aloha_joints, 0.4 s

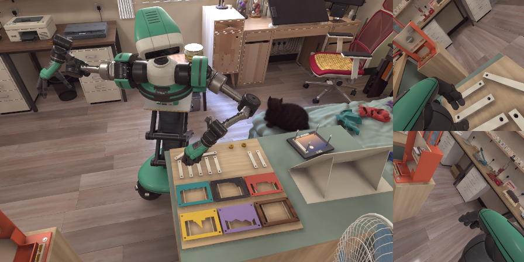R joints 133 102 -72 128 -100 115 -126, 327 -449 309, 0 0 -100, 76 -65 0, 96, tips 15 -12 123, 21 106 124, 4 106 125, -13 107 122, -28 104 102. L joints 59 61 -42 105 97 -75 -39, 495 209 69, 0 0 -100, -30 95 0, 24, tips 15 -27 124, 24 -66 125, 7 -66 125, -10 -40 66, -21 -39 60. Torso joints 191. Base. Camera 1248 294 925, -75 -7 -66, -9 100 0
[1.024, 1.068, -0.730, 1.837, 1.688, -1.305, -0.684, 0.25, 0.015, -0.027, 0.124, 0.024, -0.066, 0.125, 0.007, -0.066, 0.125, -0.010, -0.040, 0.066, -0.021, -0.039, 0.060, 2.315, 1.773, -1.252, 2.227, -1.749, 2.014, -2.199, 1.00, 0.015, -0.012, 0.123, 0.021, 0.106, 0.124, 0.004, 0.106, 0.125, -0.013, 0.107, 0.122, -0.028, 0.104, 0.102, 0.191, 0.000, 0.000, 0.000]

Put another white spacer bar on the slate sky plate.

[1.029, 0.944, -0.797, 1.879, 1.569, -1.271, -0.593, 0.25, 0.015, -0.027, 0.124, 0.024, -0.066, 0.125, 0.007, -0.066, 0.125, -0.010, -0.040, 0.065, -0.021, -0.039, 0.060, 2.315, 1.773, -1.252, 2.228, -1.748, 2.014, -2.198, 1.00, 0.015, -0.012, 0.123, 0.021, 0.106, 0.124, 0.004, 0.106, 0.125, -0.013, 0.107, 0.122, -0.028, 0.104, 0.102, 0.191, 0.000, 0.000, 0.000]
